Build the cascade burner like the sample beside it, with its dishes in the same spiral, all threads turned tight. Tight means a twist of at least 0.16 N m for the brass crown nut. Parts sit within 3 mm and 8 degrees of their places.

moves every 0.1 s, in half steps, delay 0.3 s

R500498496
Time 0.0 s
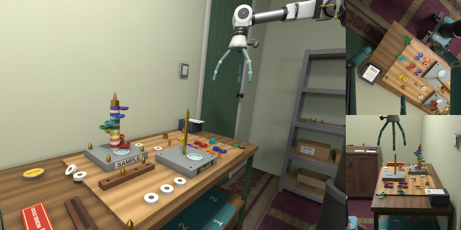C510 R575490471500600500443500418175t500404700i583548700m417548700e662404460

hold
R502498498
R506498500500502500500
R508498504500504502500
R512500506500506502500e520514497
R516500509500508502500e524514495
R518502509498510502500e528518495
R520502511498512504500e530526495
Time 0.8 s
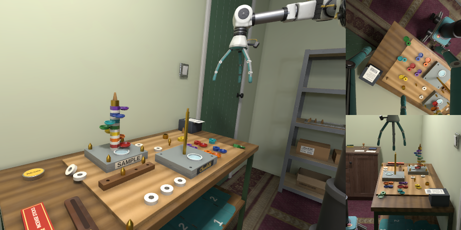C510 R576490472499600500441499419175t500404700i583548700m417548700e664405460

R522506511496512504500e532530495
R524508511496512506500e532536495
R522510511496512506500e534540495
R520512509494514506500e534542495
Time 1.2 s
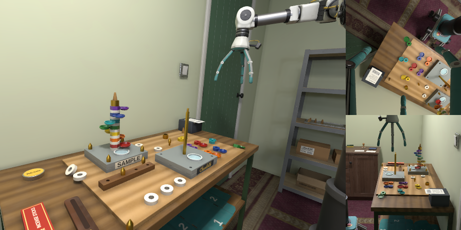C510 R579490474497600498437497423175t500404700i583548700m417548700e668408459

R518516507494514506500e530548497
R516520505492514506500e530552497
R510522502492512508500e524556499
R506526498490512508500e522556499
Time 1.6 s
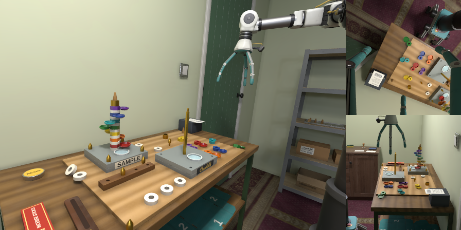C510 R582493476494600495431492428175t500404700i583548700m417548700e674414458

R498528494490510508500e514562502
R490530490490508508500e510566504
R482530487490506508500e498560508
R475530483488504506500e490558512
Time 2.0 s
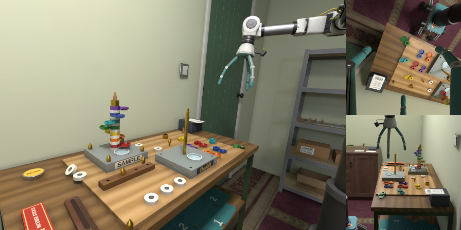C510 R584497477488599490426485435175t500404700i583548700m417548700e678424458

R467530479488502506500e484554513
R459528475490500506500e479556515
R453526472490498506500e473552517
R447520470492496504500
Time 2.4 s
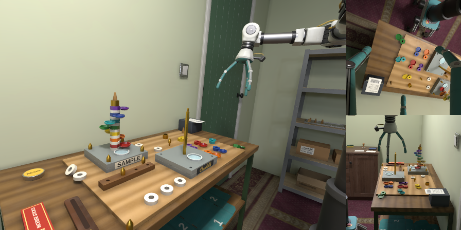C510 R580503474484597483424477439175t500404700i583548700m417548700e676436460

R441516468492494504500e457530523
R439514466494492502500e453520522
R435508468496490502500e447510524
R431504466498488500500e437512526
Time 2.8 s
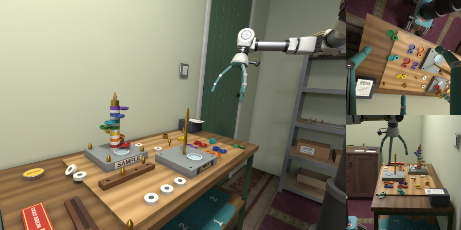C510 R572507469481595477426471439175t500404700i583548700m417548700e670446463

R435500468502488498500e437506524
R439496468504488498500e437498522
R443490472506488498500e439488520
R447488474506488496500e441484518
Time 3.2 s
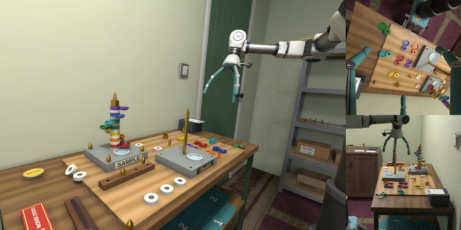C510 R561509464483595473430469436175t500404700i583548700m417548700e659448468

R451486478508488494500e443480516
R455484482510488494500e445474514
R460480487512488494500e446466512
R464478489514490494500e450462510
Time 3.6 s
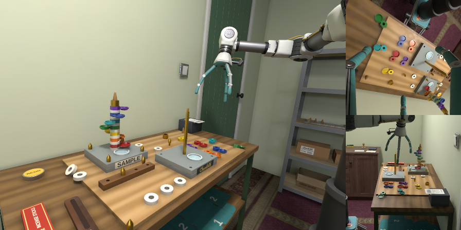C510 R551508459487596475435473429175t500404700i583548700m417548700e647446471

R470478493514492492500e458464507
R474478497514492492500
R476476499514494494500
R480478501514494494500
